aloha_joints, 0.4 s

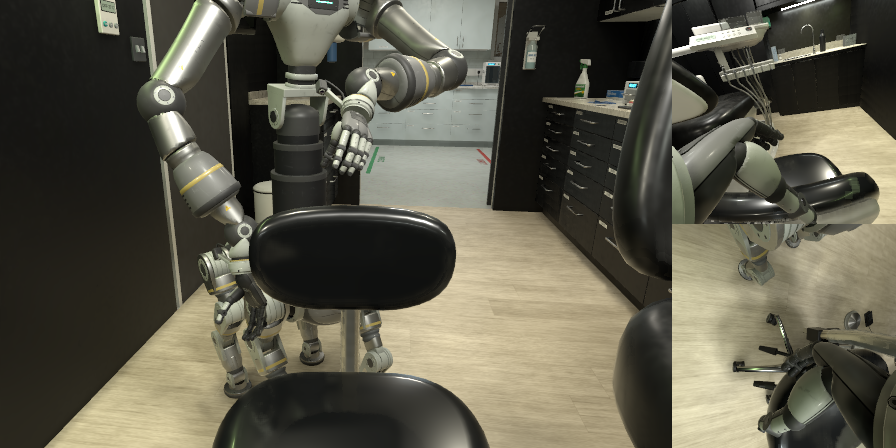R joints 23 46 -79 71 5 -33 -18, 348 -371 557, 29 -70 -65, 17 70 -69, 60, tips 13 3 105, 17 75 105, 3 75 105, -10 76 102, -23 78 91. L joints 66 9 -91 94 20 -47 90, 489 -222 907, -8 -50 -86, -93 36 -13, 81, tips 13 10 103, 18 -89 104, 3 -90 105, -11 -90 102, -24 -88 86. Torso joints 270. Camera 1166 -722 1062, -76 57 -30, 60 80 0
[1.150, 0.149, -1.585, 1.638, 0.347, -0.824, 1.577, 1.00, 0.013, 0.010, 0.103, 0.018, -0.089, 0.104, 0.003, -0.090, 0.105, -0.011, -0.090, 0.102, -0.024, -0.088, 0.086, 0.406, 0.798, -1.381, 1.231, 0.088, -0.574, -0.312, 0.74, 0.013, 0.003, 0.105, 0.017, 0.075, 0.105, 0.003, 0.075, 0.105, -0.010, 0.076, 0.102, -0.023, 0.078, 0.091, 0.270]

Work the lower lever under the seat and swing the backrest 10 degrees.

[1.250, -0.052, -1.706, 1.437, 0.587, -0.888, 1.340, 1.00, 0.013, 0.010, 0.103, 0.018, -0.089, 0.104, 0.003, -0.089, 0.105, -0.011, -0.090, 0.102, -0.024, -0.088, 0.086, 0.535, 0.676, -1.581, 0.769, 0.125, -0.279, -0.626, 0.75, 0.013, 0.003, 0.105, 0.017, 0.075, 0.105, 0.003, 0.076, 0.105, -0.010, 0.076, 0.102, -0.023, 0.078, 0.091, 0.271]
